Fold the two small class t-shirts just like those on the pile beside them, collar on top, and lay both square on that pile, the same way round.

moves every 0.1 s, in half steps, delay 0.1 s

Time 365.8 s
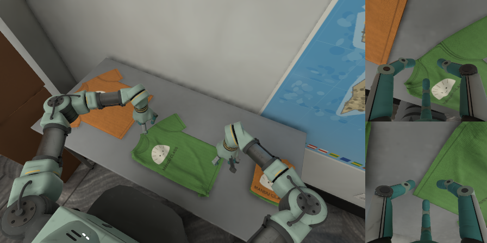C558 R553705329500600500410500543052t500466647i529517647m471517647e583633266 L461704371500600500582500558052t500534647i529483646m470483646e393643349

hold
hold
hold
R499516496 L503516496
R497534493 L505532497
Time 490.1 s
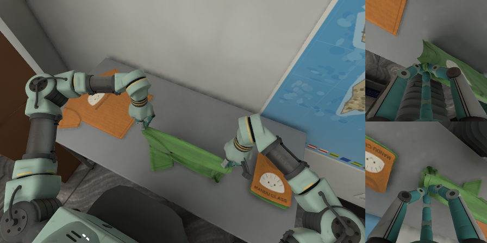C558 R552674313497600493409500542003t500496647i510508647m492507646e588619255 L465673354496600493582507557003t500511646i506496648m491495646e397617348

R522548543 L520548545
R522550545 L522550545
R523550546498500500500 L521550547498500500500
R521550547 L521550547
R523550547498500502500 L521550547498500502500
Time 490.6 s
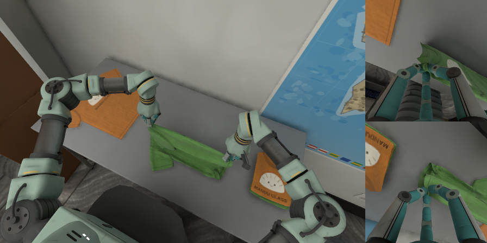C558 R557684323496600491409500542003t500496647i510508647m492507646e585625262 L469684364496600491582509557003t500511646i506496648m491495646e404623350

R521552547 L521552547
R523552546498500502500 L523552547498500502500
R523552546 L521552547
R523550546498500500500 L521550547
R521550547 L521550547500500500500
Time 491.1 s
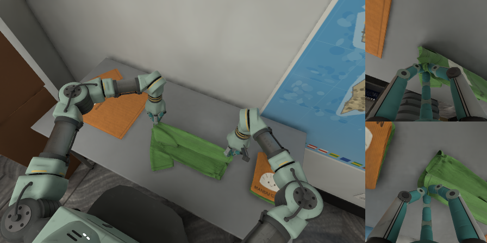C558 R562696333495599489409500542003t500496647i510508647m492507646e579631271 L474696374495599489582511557003t500511646i506496648m491495646e414630350

R522550545498500500500 L521550547500500502500
R522550545 L522550545
R520544541500502500500 L518544540
R519538537504500499500 L517538536502500498500
R516532532507500497500 L516532534505500497500
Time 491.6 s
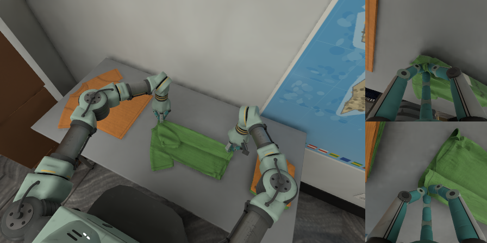C558 R566707343494599487409500542002t500496647i510508647m492507646e570638280 L479707384494599488581512557003t500511646i506496648m491495646e427637349

R516530532 L514530531507500497500
R514530531507500497500 L514528531507500497500
R514528529 L514528529507500497500
R511520518505500497500 L510518520
hold
